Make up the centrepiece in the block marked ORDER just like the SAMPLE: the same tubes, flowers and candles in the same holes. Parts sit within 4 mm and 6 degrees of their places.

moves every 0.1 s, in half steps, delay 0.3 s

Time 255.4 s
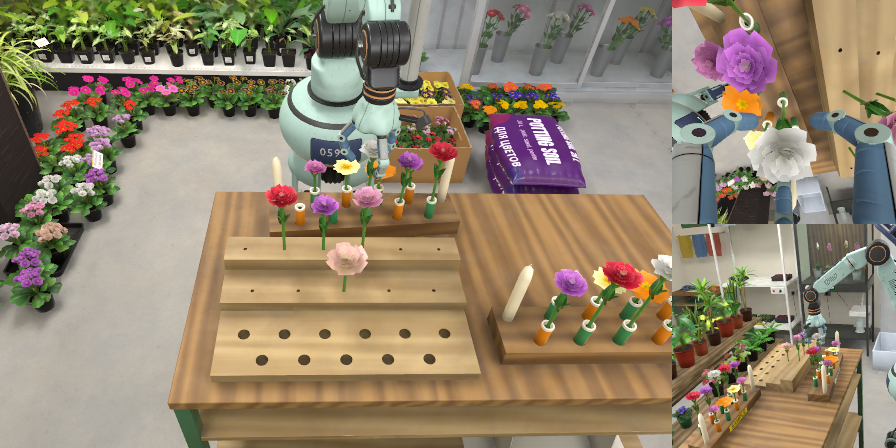C543 R524652461499600504427503431073t500456646i539522646m461522646e512545533

hold
R500478500
R500452500t500504498i497498498m503498498
R499430502t500503500i495497500m505497500
R499422502t500503498i497498498m503498498
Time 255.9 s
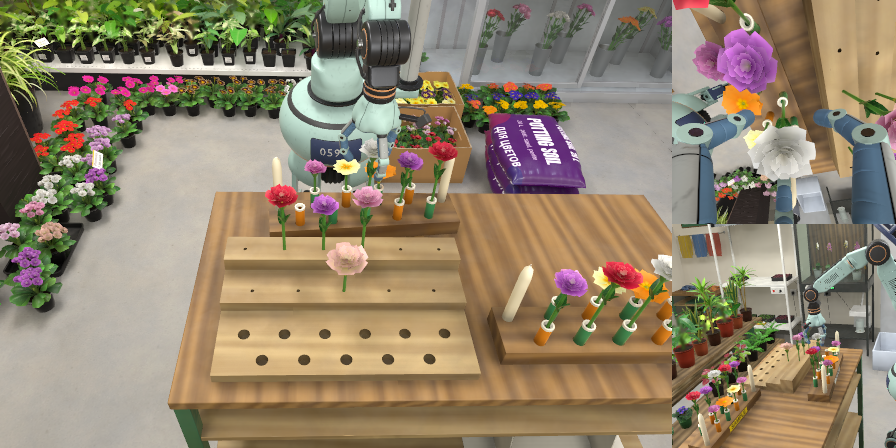C543 R523651461499600504427503431075t500454646i540523647m460523647e512545534

R493430497t500503499i497498500m504497499
R482448487t500500499i501501500m499501500
R463474471i501501499m499501499
R444494459498500499500t500499500
R427506448
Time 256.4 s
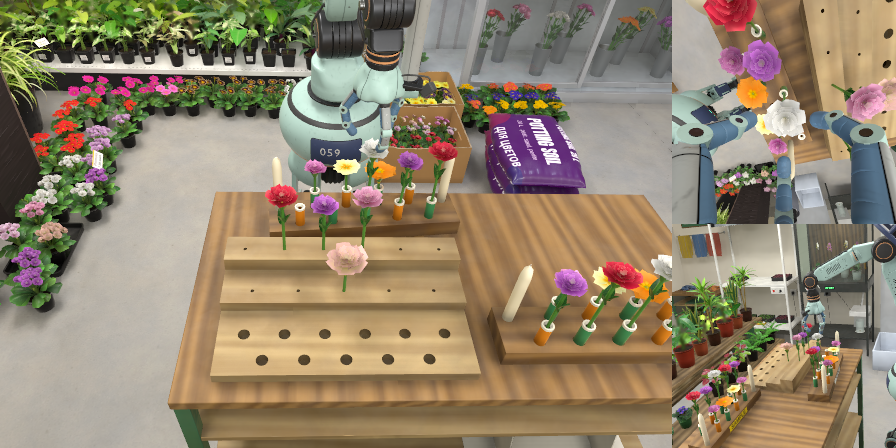C543 R522633460500600504428502431065t500459645i535520645m465520645e511542540

R417512441497500501500
R414516438
R414516438497500501500
R416518439496500500500
R419518442
